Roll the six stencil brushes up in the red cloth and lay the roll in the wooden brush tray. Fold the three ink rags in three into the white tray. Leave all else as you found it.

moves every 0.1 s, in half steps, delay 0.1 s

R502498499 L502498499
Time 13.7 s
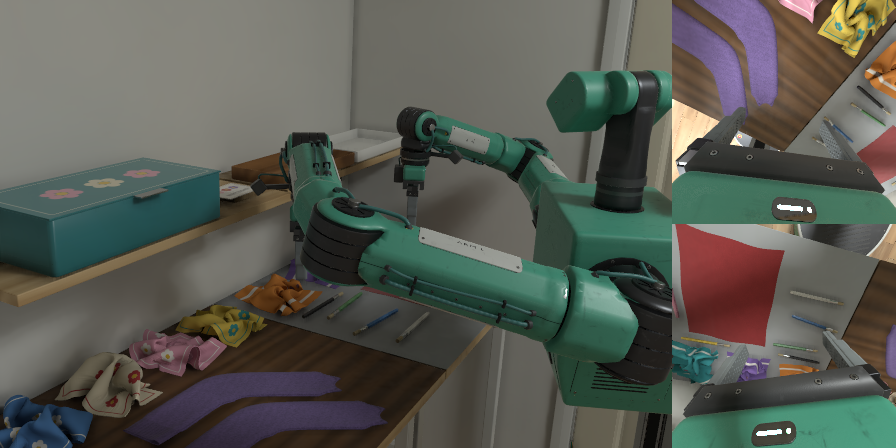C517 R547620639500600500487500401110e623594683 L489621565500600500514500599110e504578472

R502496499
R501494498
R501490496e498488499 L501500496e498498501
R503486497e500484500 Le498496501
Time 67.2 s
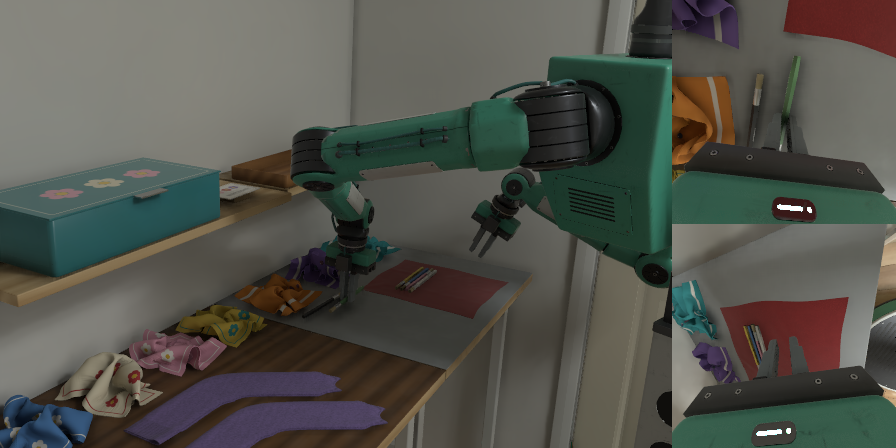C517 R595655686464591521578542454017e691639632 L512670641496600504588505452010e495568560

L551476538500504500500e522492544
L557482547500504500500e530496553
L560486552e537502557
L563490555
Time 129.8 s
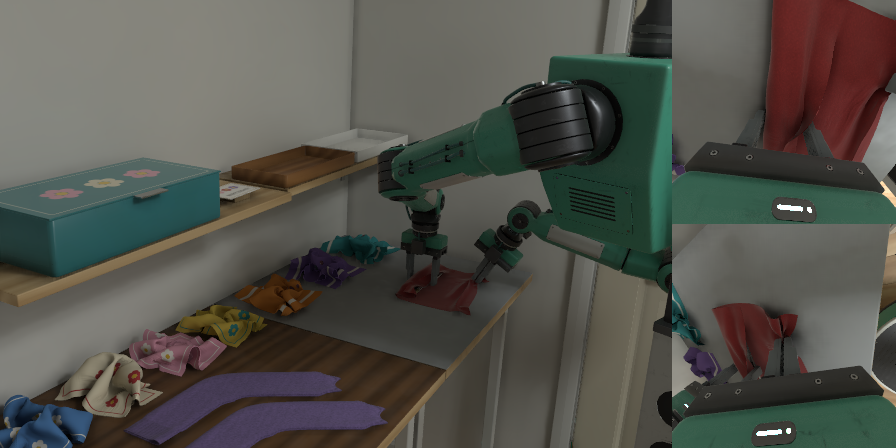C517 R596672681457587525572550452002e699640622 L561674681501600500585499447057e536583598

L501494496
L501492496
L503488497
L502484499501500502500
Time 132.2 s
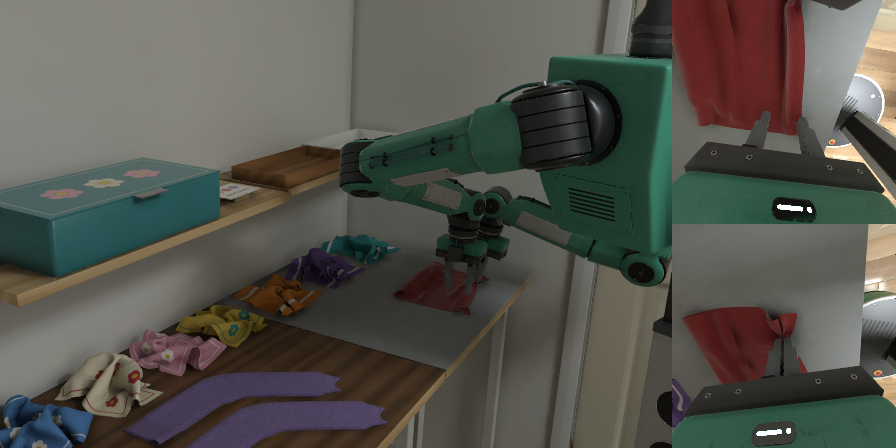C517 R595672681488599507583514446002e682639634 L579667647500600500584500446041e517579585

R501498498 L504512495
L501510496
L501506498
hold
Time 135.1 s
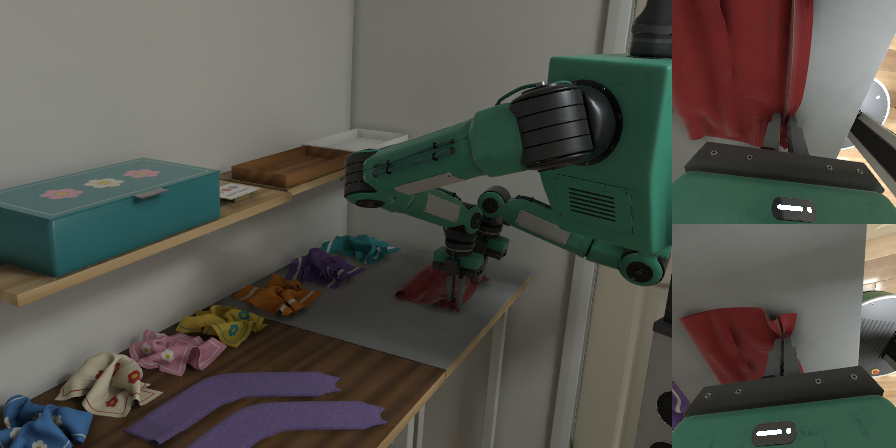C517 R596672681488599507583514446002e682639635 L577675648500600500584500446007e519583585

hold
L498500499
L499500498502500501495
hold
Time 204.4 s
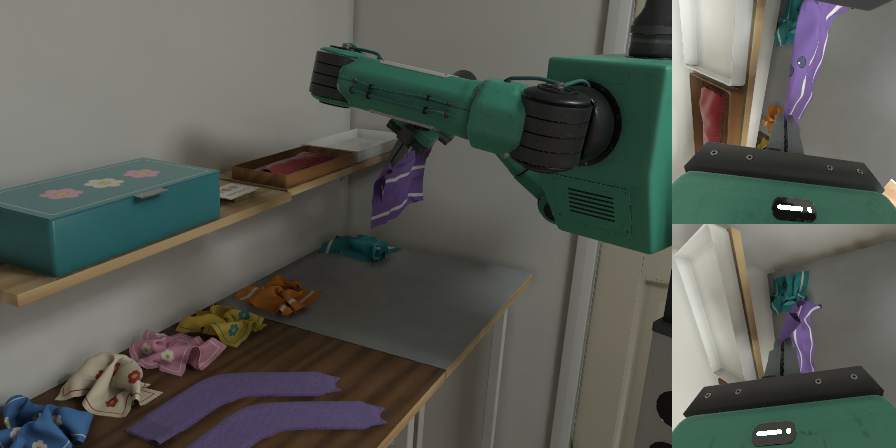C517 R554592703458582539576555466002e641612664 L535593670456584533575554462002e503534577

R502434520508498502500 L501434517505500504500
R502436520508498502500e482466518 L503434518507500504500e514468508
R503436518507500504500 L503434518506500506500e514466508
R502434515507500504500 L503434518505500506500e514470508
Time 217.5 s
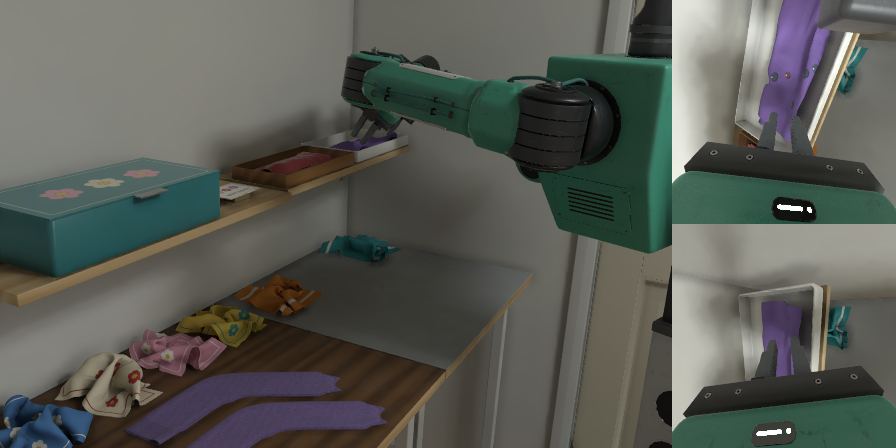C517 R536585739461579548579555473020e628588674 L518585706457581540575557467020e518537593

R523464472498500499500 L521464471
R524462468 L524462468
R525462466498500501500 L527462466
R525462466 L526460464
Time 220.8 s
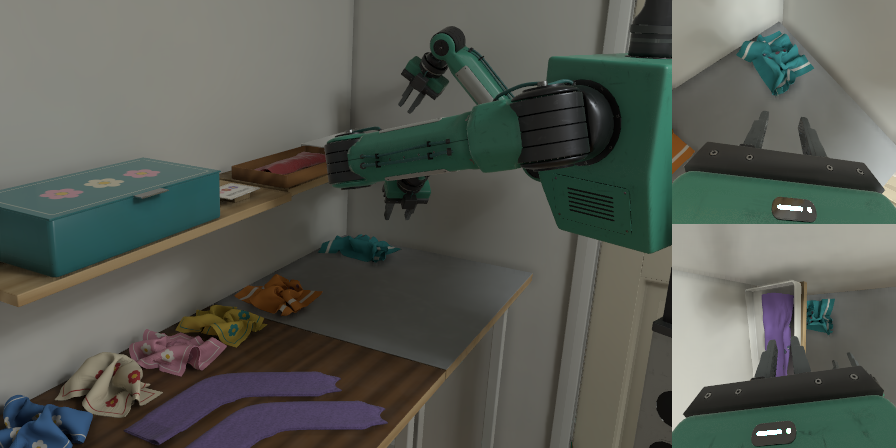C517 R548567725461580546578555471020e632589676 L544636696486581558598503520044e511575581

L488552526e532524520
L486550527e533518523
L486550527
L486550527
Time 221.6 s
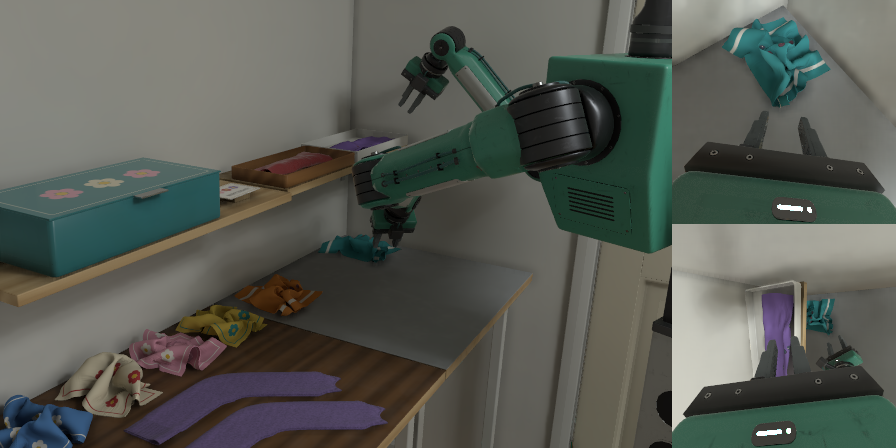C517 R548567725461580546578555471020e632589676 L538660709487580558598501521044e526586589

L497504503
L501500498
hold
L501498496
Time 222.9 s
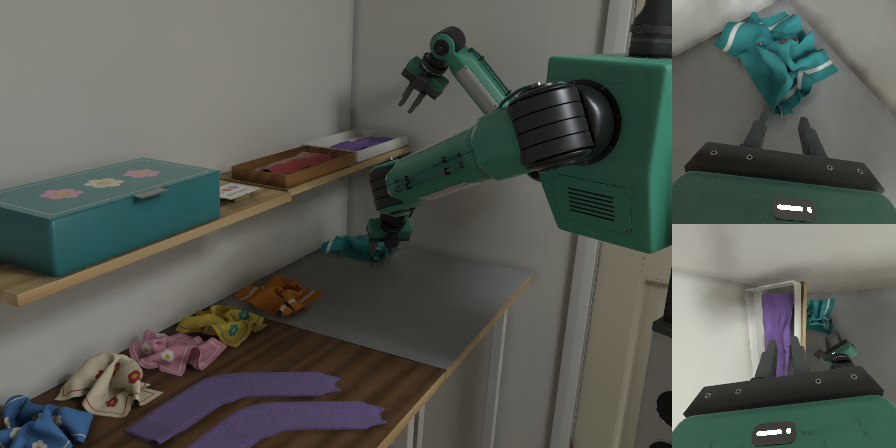C517 R548567725461580546578555471020e632589676 L536666713488580558598500521044e533589593

L495516511
L497516510
L496514507
L496510505
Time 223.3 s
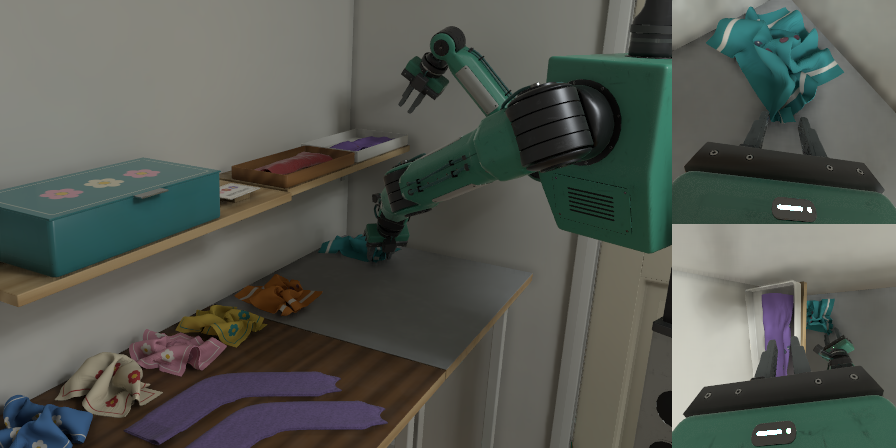C517 R548567725461580546578555471020e632589676 L535671717488580559598500520044e543591598

L498506501
L501502498
L499498496
hold
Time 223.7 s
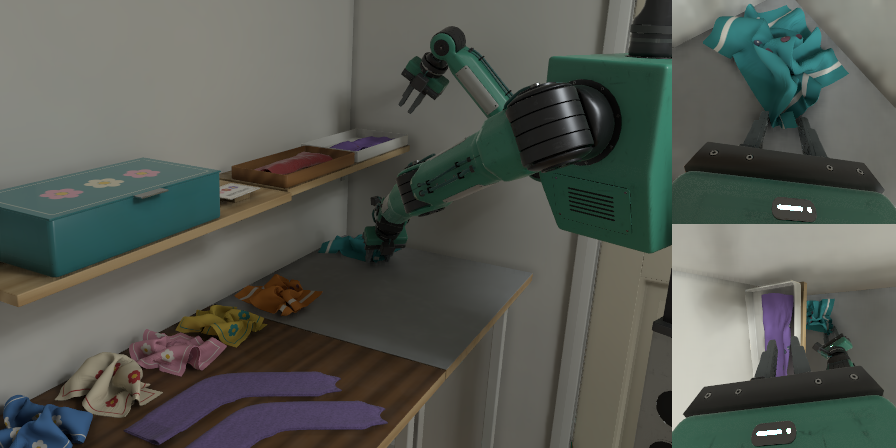C517 R548567725461580546578555471020e632589676 L534673718488580559598500521044e548591600

hold
L502496492502498501486
hold
L502496494500500500500
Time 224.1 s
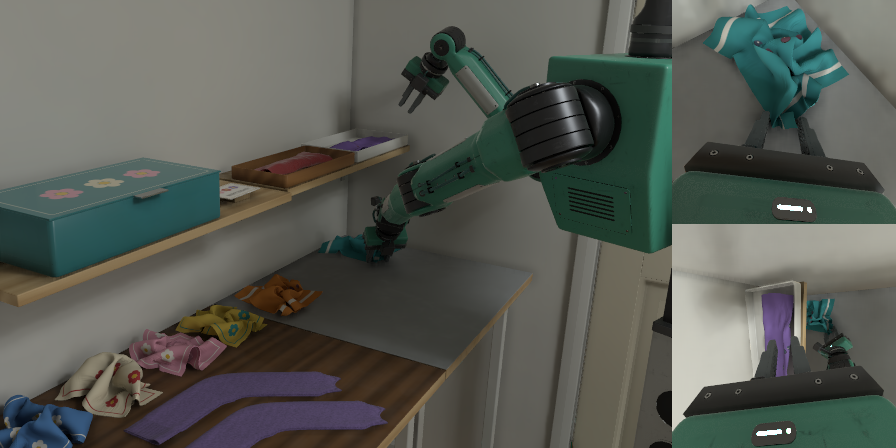C517 R548567725461580546578555471020e632589676 L534673718487580559598500521031e548591600

L502494494
L502494492
hold
hold
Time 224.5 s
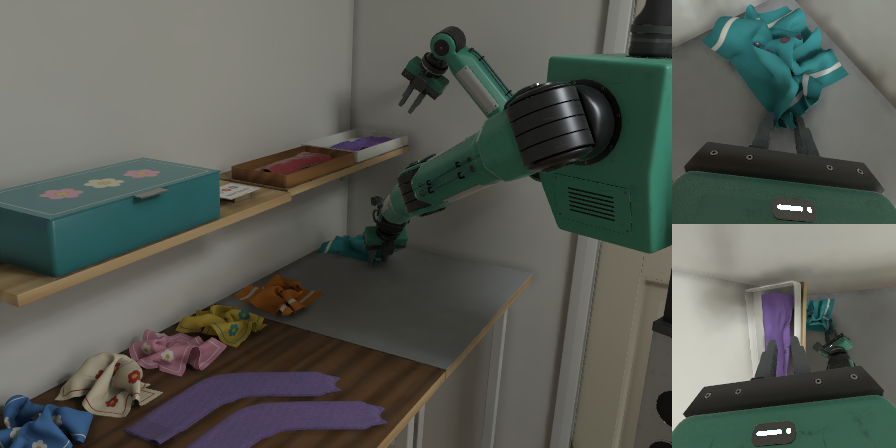C517 R548567725461580546578555471020e632589676 L534673718487580559598500521030e548591600

hold
hold
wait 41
L502496494500500500490
L502496494500500500490
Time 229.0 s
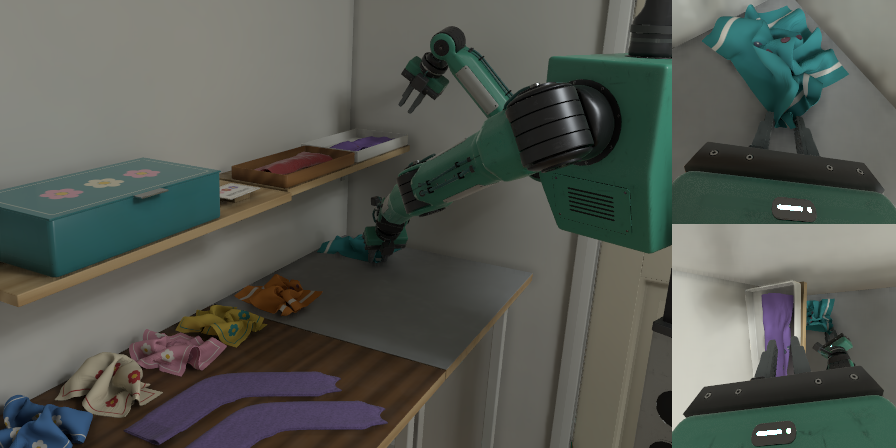C517 R548567725461580546578555471020e632589676 L534673718487580559598500521020e549591600

L502494492500500500492
L500494492
hold
hold
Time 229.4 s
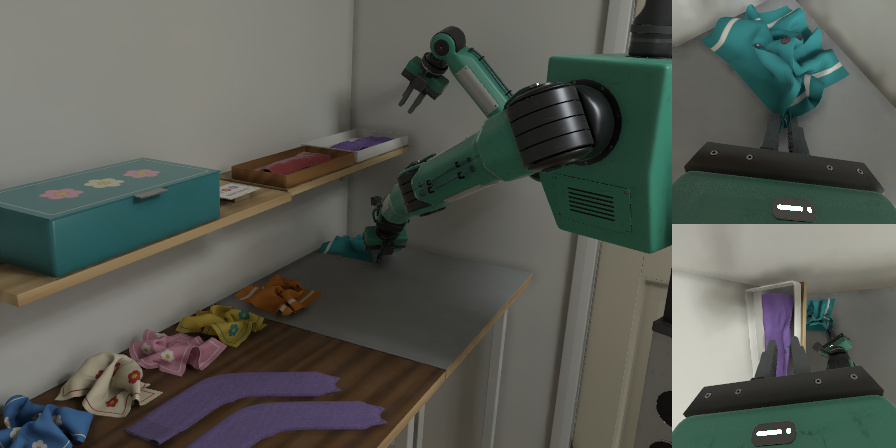C517 R548567725461580546578555471020e632589676 L534672718487580559598500521012e548591600

L502496494500500500494
L502496494500500500494
hold
L500496492
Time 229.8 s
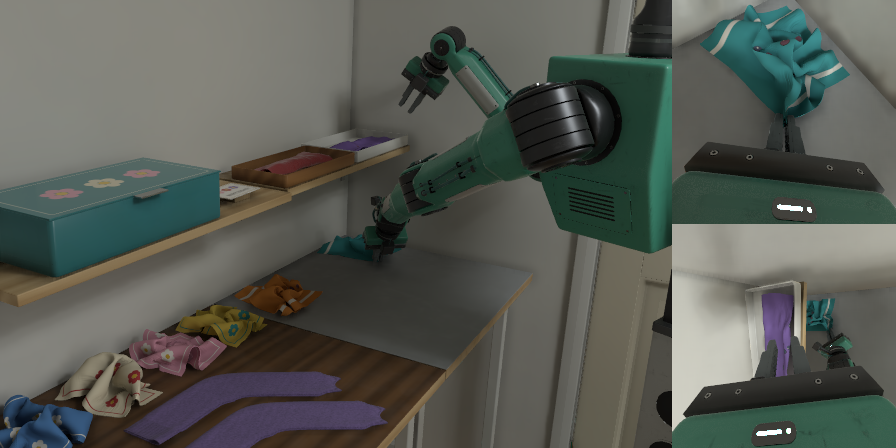C517 R548567725461580546578555471020e632589676 L534672718487580558598500521005e549591600

hold
hold
hold
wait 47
R502500494 L503496490
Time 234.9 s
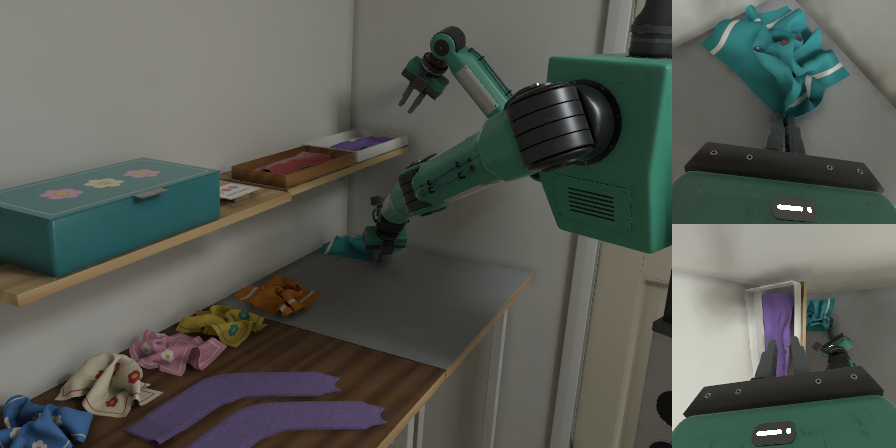C517 R548567725461580546578555471020e632589676 L534672718487580559598500521005e549591600

R505504491 L502494486
R508510488 L502492480
R510514486499500502500e503520490 L504492474
R512516483498500501500 L505492468499500498500e456496480
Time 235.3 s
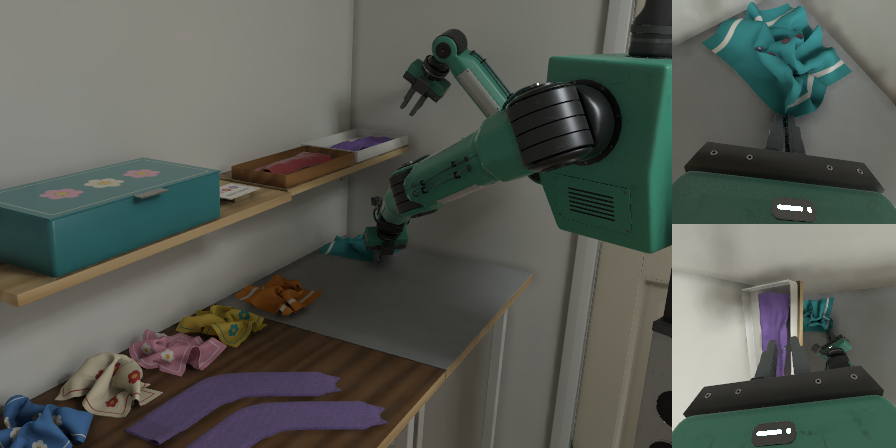C517 R550570723460580546578556471020e633592675 L535672715487580558598500521005e541592596

R515522479498500501500 L504492466
R517522480498502501500 L504490466498502499500
R516526482498502501497 L505492464496502499500
R513528483496500501500 L503492463496500499500
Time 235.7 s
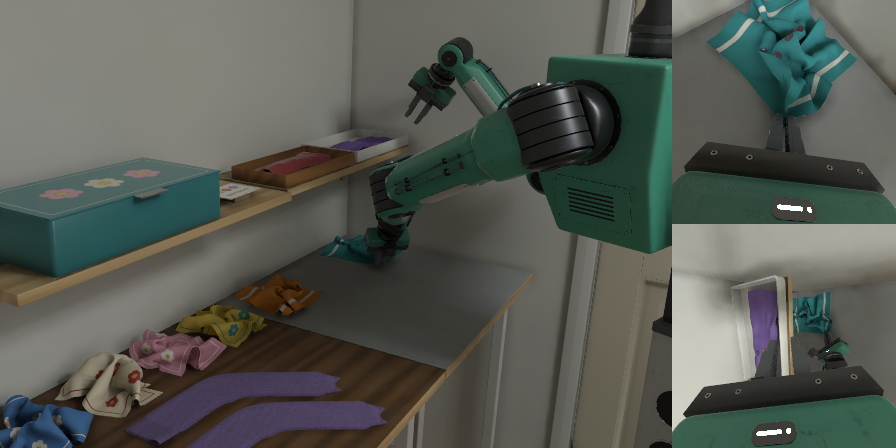C517 R553574720460580545577556470020e636596674 L535671709488581557598500521005e533590592

R513536483 L502494459496500499500
R512542483494500498500 L503496457494500498500
R509548484492502498500 L500498452492500498500
R508550486492502498500 L501496450492500498500
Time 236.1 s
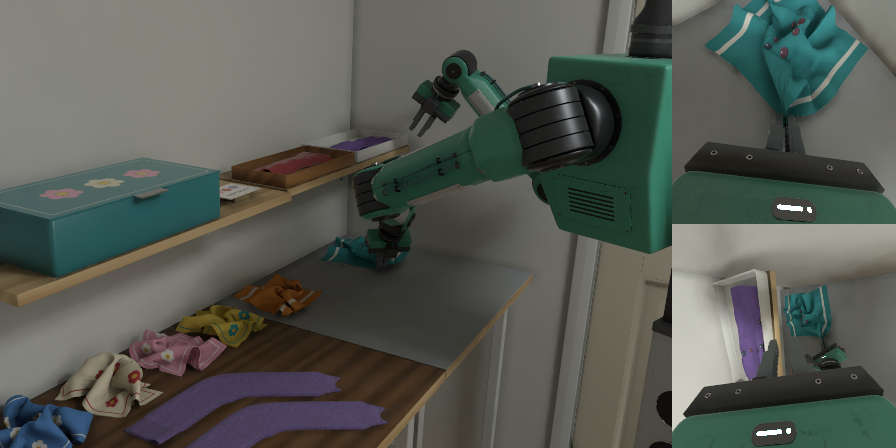C517 R555583717460582541577554467017e639602671 L536670701489583554598500521005e524590586

R508552486493502496497 L501496450492500498500
R508552486493500496497 L501496450492500500500
R508552486492500498500e510526480 L499498449492500500500e472492477
R510552486492502498500e508526480 L501498450492500498500e473490477
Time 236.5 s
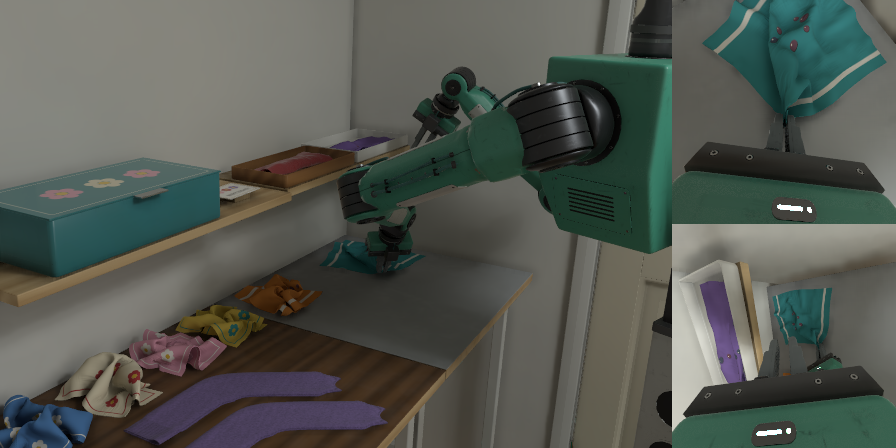C517 R557597714463585536578550463014e643610667 L535670689490587548598500521005e515589578

R509554484493502496500e510524482 L501496450492500498500
R508554486491500495500e509520484 L499498448492500498500
R506556487492500493500 L499498449492500498500
R503558489490502493500 L501500450492500498500
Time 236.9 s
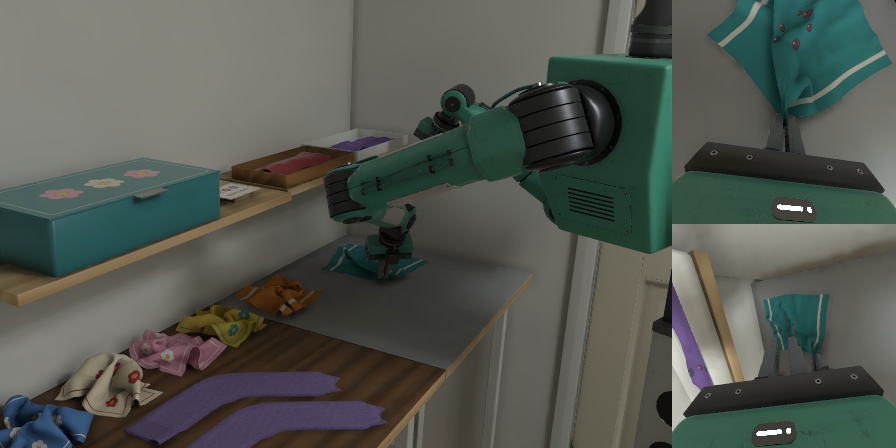C517 R559609712466589531580544460014e646615663 L535670678491590544598500521005e509587571

R502560488490502491500 L501500450492500498500
R501562490489500488500 L499500449490500499500
R499564489489500488500 L501500450490500499500
R499564489489500488500 L499500449490500497500
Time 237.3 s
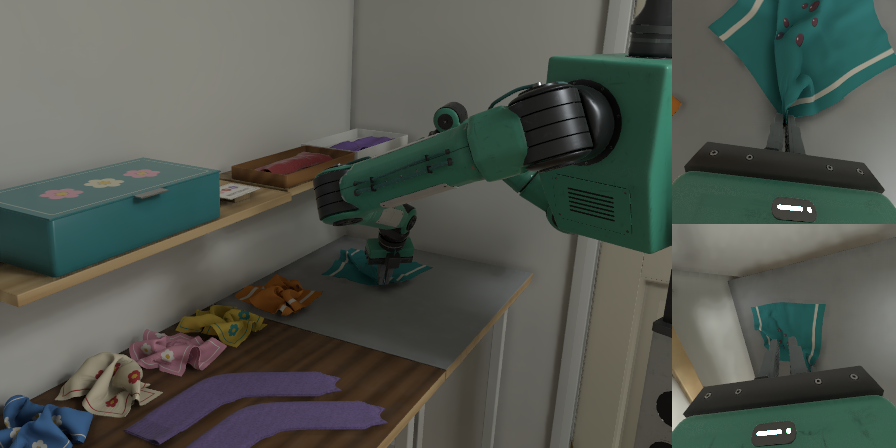C517 R559624710474594523583534455014e646617661 L535670667492592537598500521005e505587565

R499562489489500488497 L499500449490500497500
R499562489487502488500 L499500449492500498500e483490480
R500562492487502488500 L501500450492500498500
R500562492489500488500 L501498450490500497500
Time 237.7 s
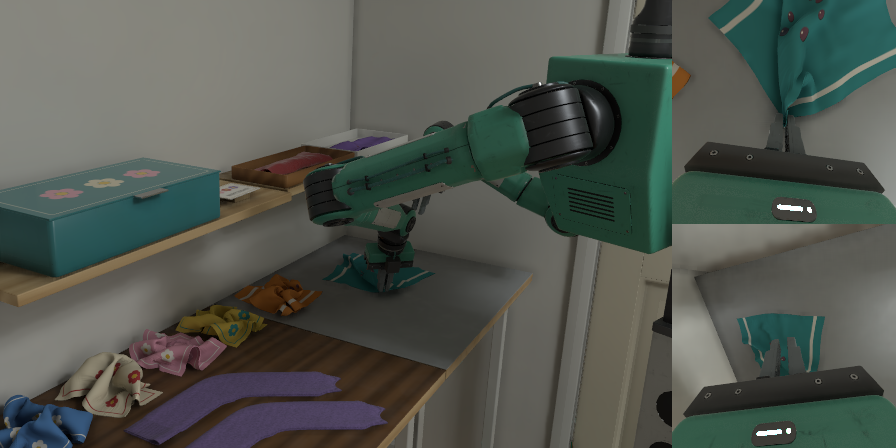C517 R558638708483598514585522452011e644618659 L534670656494595532598499521005e500585559

R500562492489500488500e481500488 L498498451490500499500
R501556490490502491500 L498500458492502500500
R500546492492502491500 L501500463492500498500
R502532494494500494500 L500498473
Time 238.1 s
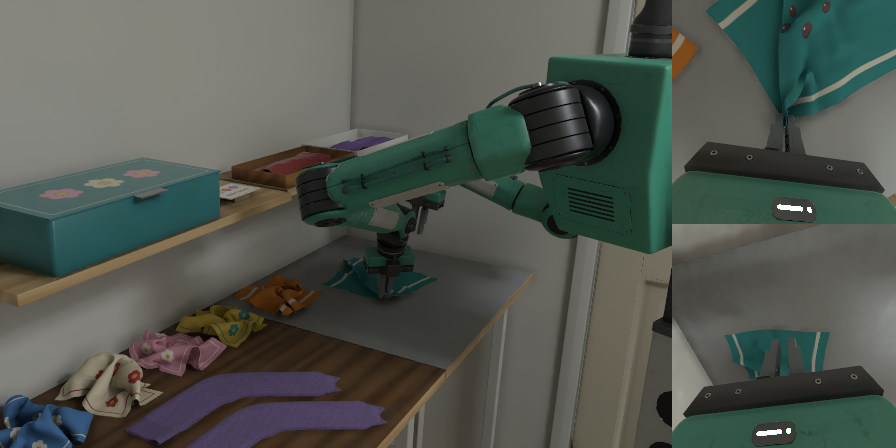C517 R558650707490599507586513450011e642618657 L534671648495596526598500521005e498584556

R501518496495500496500 L501498484498500499500
R501506498 L503498490
hold
L501498498
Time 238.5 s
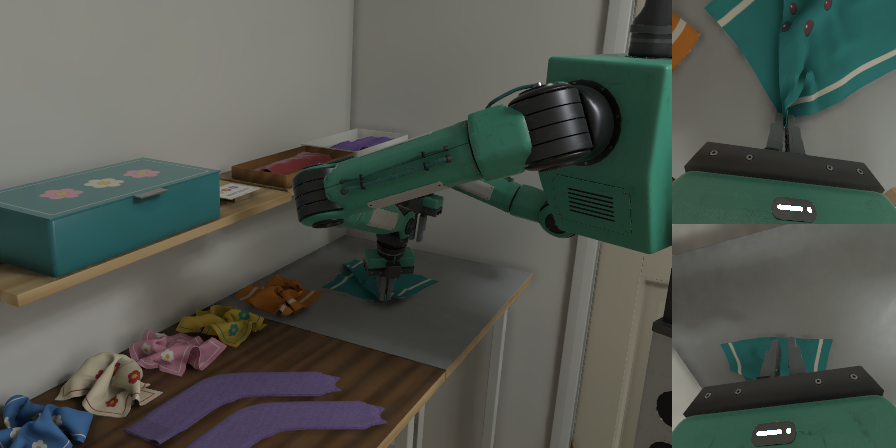C517 R558653706493600504586509450011e640618657 L534671645495597525598499521005e497584553

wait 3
L502498501
R502498501
L502498501
hold
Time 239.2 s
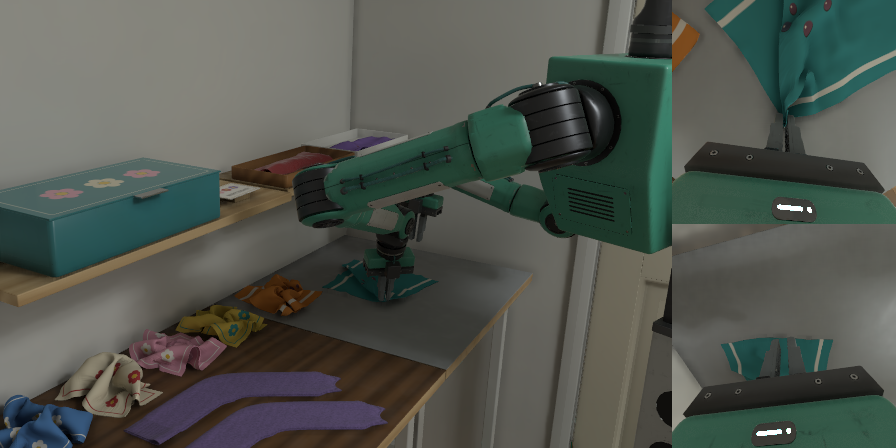C517 R558653706493600504586509450011e640618657 L534671645495597525598499521005e497584553

R502498499
hold
R504500495
R503504489 L502498499504500501500
R506510481499500498500 L503500497508500502500
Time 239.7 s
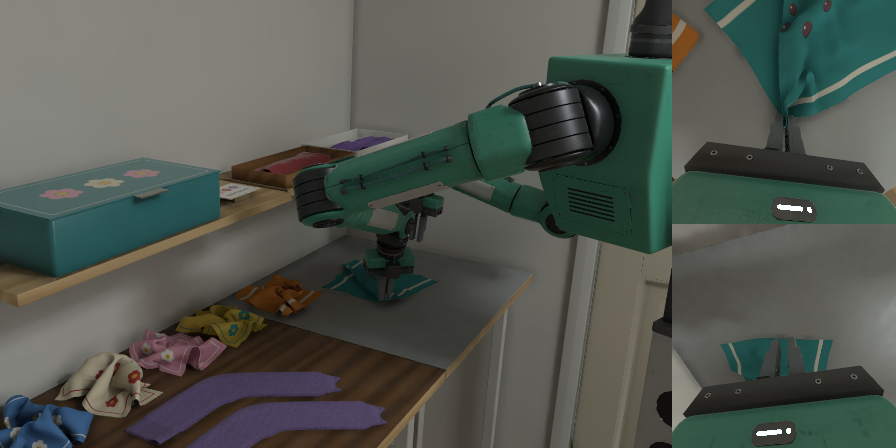C517 R558654706492600504586509450011e641618657 L534671645495597525598499521005e497584553

R509516469 L502500492513500504500
R513524458499500498500 L503498490517500505500
R515530452497500495500 L503498490522500504500
R515532450497500495500 L504498493524500505500
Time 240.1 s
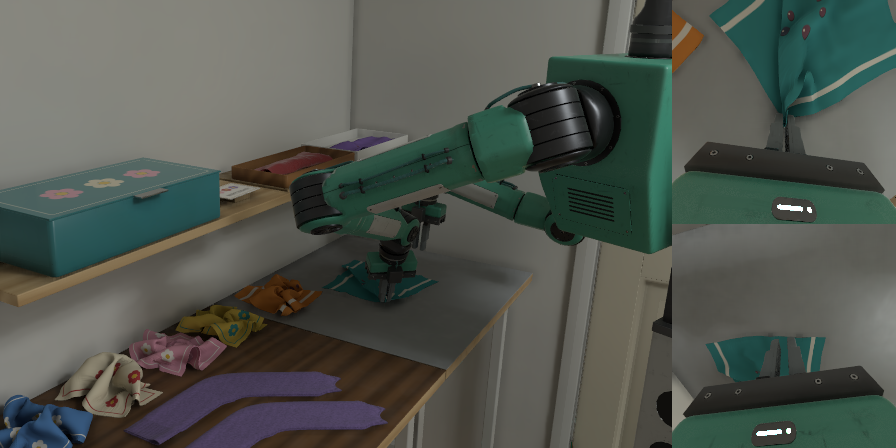C517 R560659697495600503586505450011e643623652 L534671644492592537598500521005e496586547

R515532450497500495500 L505500491524500505500
R515530452 L505498491524500505500
R513526458499500498500 L504498493524500505500
R513524464499500498500 L502500492524500505500e504522466
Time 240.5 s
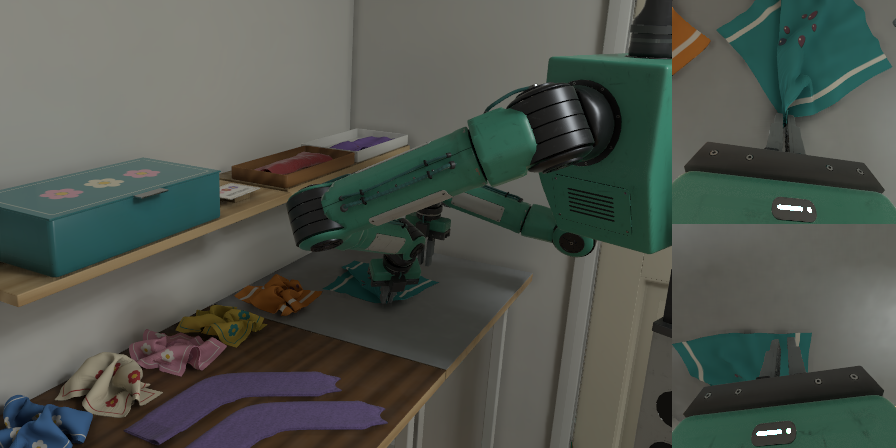C517 R563666687498600502586503450011e647628647 L535671642489584553598500521005e496591538

R512524468499500498500 L504502493524500505500e507524464
R508520473499500498500 L502502494523500507500e509528465
R507518477 L502502494519500506500
R505512483 L504500495516500503500
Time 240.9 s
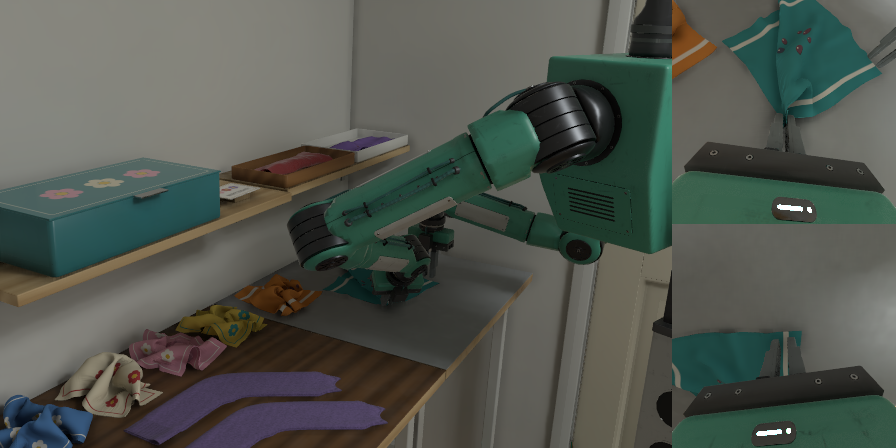C517 R565671681500600501586500450011e649630643 L535671641486574566598500521005e497597530

R504508487 L503500497512500502500
R504504493498500499500
R503502497
L502498499500500500511
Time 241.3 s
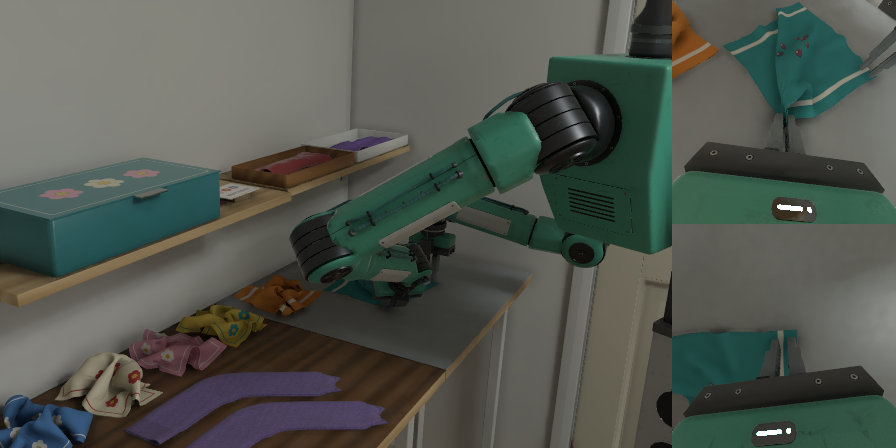C517 R565673680500600500586500450011e649631642 L535672641485570570598500521005e498599528

R502502499 L502498499
L501498498499500502517
R502502499
R500502500 L502496499500500500512
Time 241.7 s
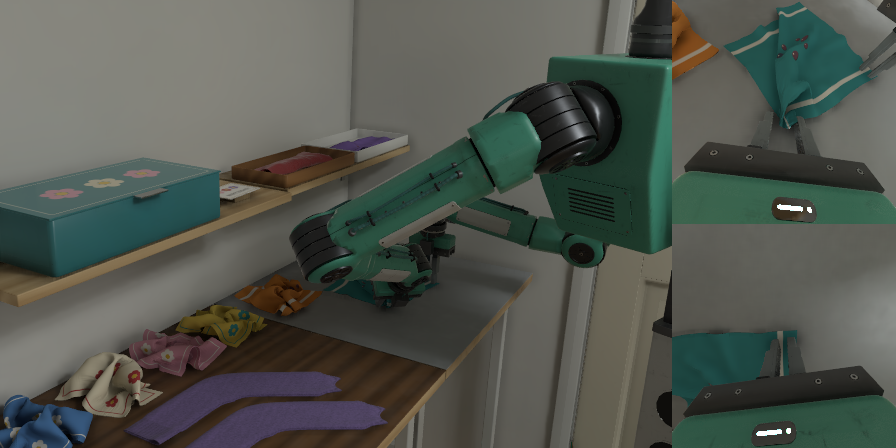C517 R565673680500600500586500450011e650631642 L535672640485570570598501521032e498599527

R500502500 L502492499496500499500
R502500501 L503486497490500497504
R502502499 L504480493484500497500
L503472489476500495500
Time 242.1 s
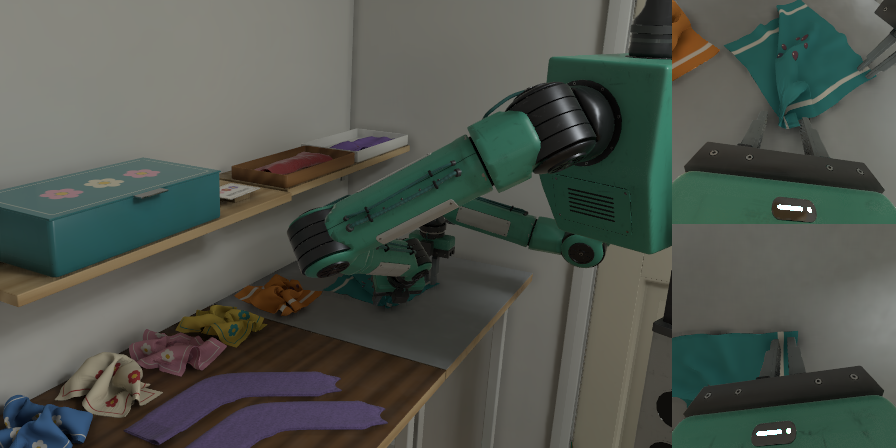C517 R565674680500600500586500450011e649631642 L535669640486575565598500521048e496595530

R502500499 L503466489471500493500
L504466487471500493497e481446540
R502502499 L506466487473500494500
L503472489478500496500
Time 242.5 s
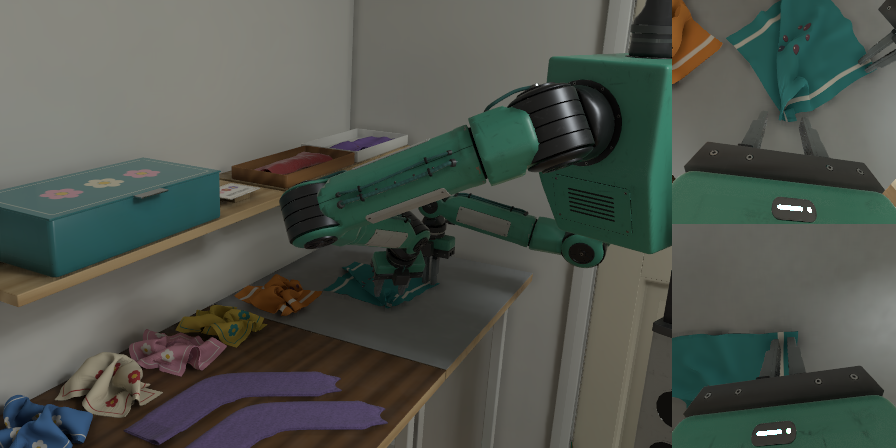C517 R565674680500600500586500450011e649631642 L536662637490587548598500521045e492584537

L504480493484500497500
L503490497
L501494498496500499500
L501498498
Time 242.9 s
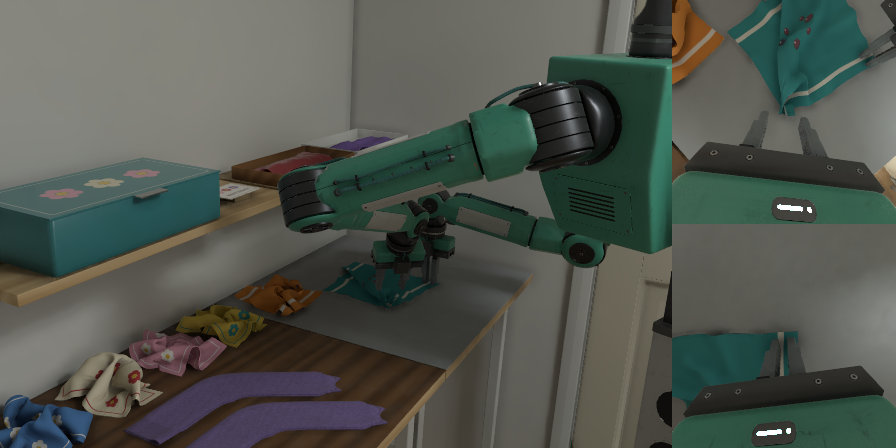C517 R565674680500600500586500450011e650631642 L536660636491591541598500521045e491581539

hold
hold
hold
L501498502498504501500
L498498508495508503494
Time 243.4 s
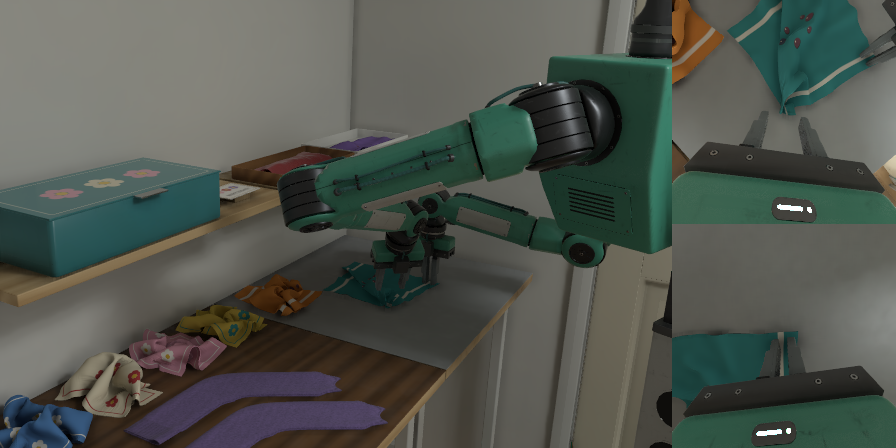C517 R565674680500600500586500450011e650631642 L536660636491591541598500521045e491581539

L492500514491512503500
L487500517486516504495
L483500522482520505500
L482502526480524504495
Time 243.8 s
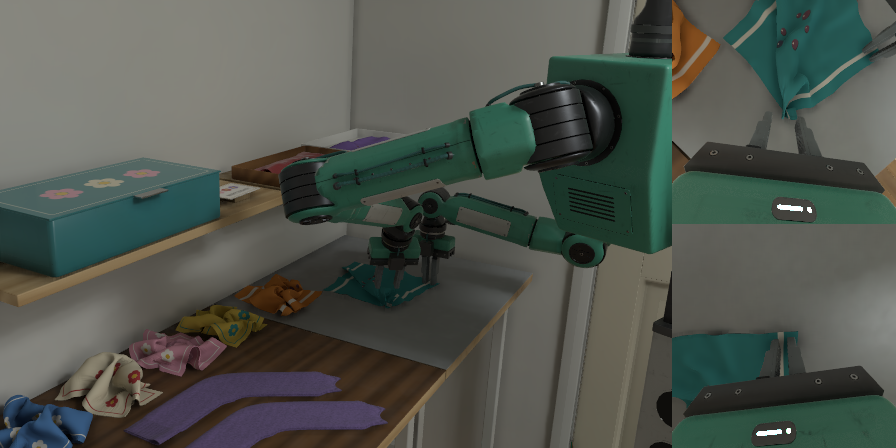C517 R565674680500600500586500450011e650631642 L534660639493593535599503512034e491579544

L482502526480526504500
L480500525479526506494e513474554
L480500525479526506500
L479498527480524504496
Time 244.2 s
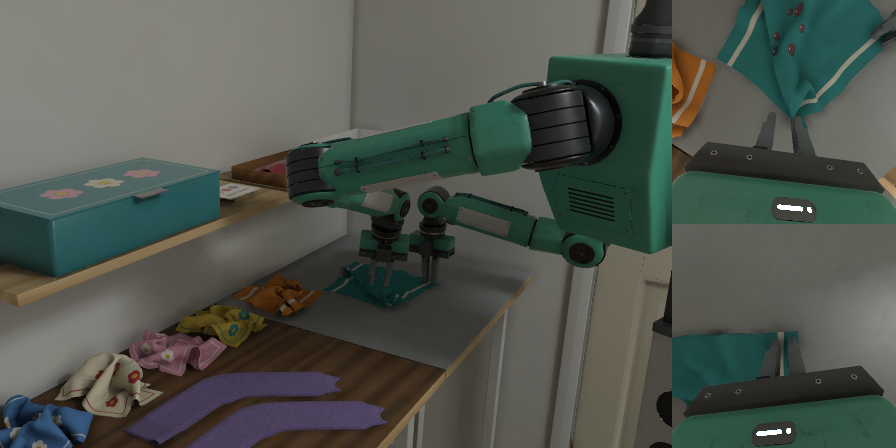C517 R565674680500600500586500450011e650631642 L529661644494598521599508492023e493573554

L480502525480524504500
L480508525482524503496
L480514525487524500500
L478520525490522499500
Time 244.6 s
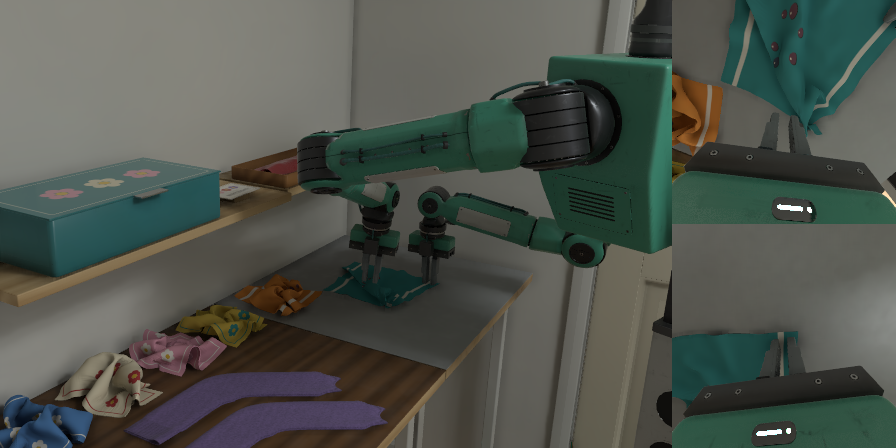C517 R565674680500600500586500450011e650631642 L524662651495600507595507470015e499572566

L478526523492520498500
L480532523495520494496
L481530521497518495500
L485526516497514497500
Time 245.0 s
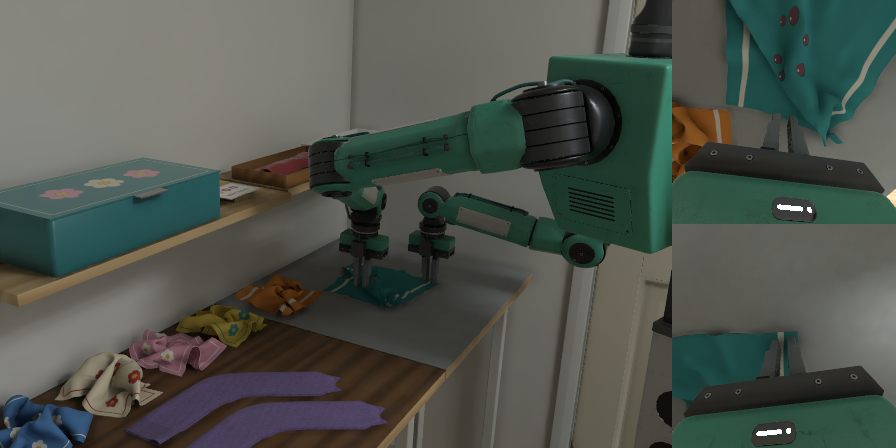C517 R565674680500600500586500450011e650631642 L520668656498600502590503457011e503575571

L491520510499508498500
L496516507501504498500
L498512501500502500500
L501510498
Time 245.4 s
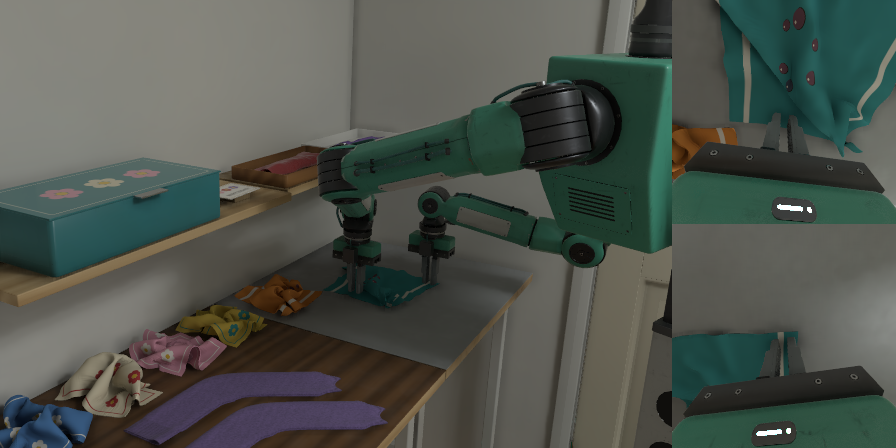C517 R565674680500600500586500450011e650631642 L517673659500600501587500450011e507579574

hold
L502502499
hold
hold
